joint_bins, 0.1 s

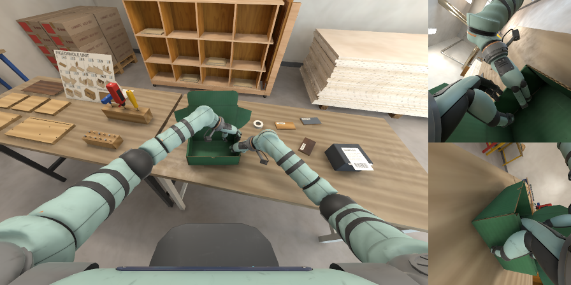R joints 29 28 -30 89 74 -68 -44, 503 -116 20, 40 -4 -91, 9 100 -1, 5, tips 13 34 104, 17 50 104, 4 52 104. L joints 58 10 -43 58 93 -67 -34, 526 -82 84, 12 -14 -98, -6 99 -15, 40, tips 12 -13 105, 18 -70 105, 3 -62 105. Torso joints 335. Base. Head 0 49. Camera 87 0 609, 63 0 -78, 0 -100 0

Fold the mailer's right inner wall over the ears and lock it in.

128 128 128 128 128 128 128 0 128 128 128 128 128 128 128 128 128 128 128 128 128 128 128 128 80 128 128 128 127 131 127 127 126 128 128 128 128 128 128 128
